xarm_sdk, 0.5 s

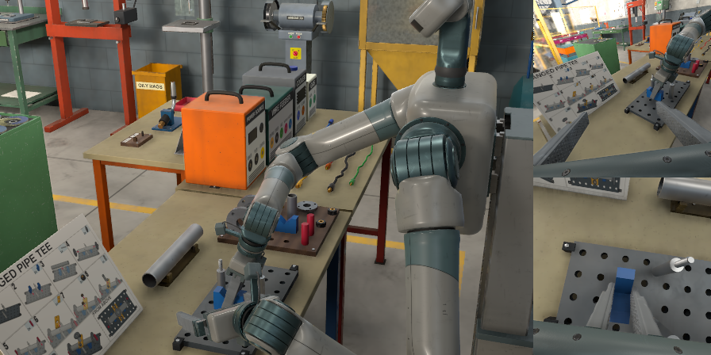R 534 89 48, 34 -1 -94, -1 -100 0, 28. L 428 425 261, 65 -65 -41, -71 -71 0, 128. Base. Camera -8 1430 986, 29 -88 -38, -95 -31 -1
right.set_servo_cartesian([534.5, 89.4, 48.2, 179.9, -19.6, -0.6])
right.set_gripper_position(185)
left.set_servo_cartesian([428.4, 425.0, 260.7, 179.8, -66.0, -44.8])
left.set_gripper_position(850)
base.move(0.0, 0.0, 0.0)

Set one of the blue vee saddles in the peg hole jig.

right.set_servo_cartesian([534.1, 88.7, 44.8, 179.9, -19.7, -0.6])
right.set_gripper_position(2)
left.set_servo_cartesian([428.2, 424.8, 260.8, 180.0, -65.9, -45.0])
base.move(0.0, -0.1, 0.0)
